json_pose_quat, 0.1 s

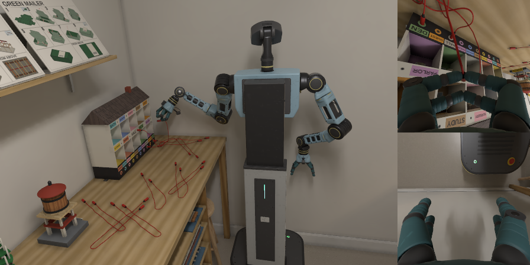R 265 -200 658, 0 0 -100, 0 100 0, 112, tips 19 -66 131, 19 66 131, -19 66 131, -19 -66 131. L 114 674 1052, -42 59 -70, -82 -58 0, 2, tips 19 8 108, 19 -10 109, -19 -5 107, -19 5 107. Base. Camera -1611 -127 1681, 89 28 -36, 27 -96 -8
{"right": {"position": [0.265, -0.200, 0.658], "rotation": [0.001, 0.000, -1.000, 0.001], "gripper": 0.112, "thumb": [0.019, -0.066, 0.131], "index": [0.019, 0.066, 0.131], "middle": [-0.019, 0.066, 0.131], "ring": [-0.019, -0.066, 0.131]}, "left": {"position": [0.114, 0.674, 1.052], "rotation": [0.179, -0.818, 0.423, 0.347], "gripper": 0.002, "thumb": [0.019, 0.008, 0.108], "index": [0.019, -0.010, 0.109], "middle": [-0.019, -0.005, 0.107], "ring": [-0.019, 0.005, 0.107]}, "base": [0.000, 0.000, 0.000]}

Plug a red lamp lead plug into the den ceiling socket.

{"right": {"position": [0.265, -0.199, 0.658]}, "left": {"position": [0.117, 0.686, 1.070], "rotation": [0.215, -0.767, 0.510, 0.325], "gripper": 0.000, "thumb": [0.019, 0.002, 0.104], "index": [0.019, 0.001, 0.100], "middle": [-0.019, 0.002, 0.102], "ring": [-0.019, -0.002, 0.102]}}
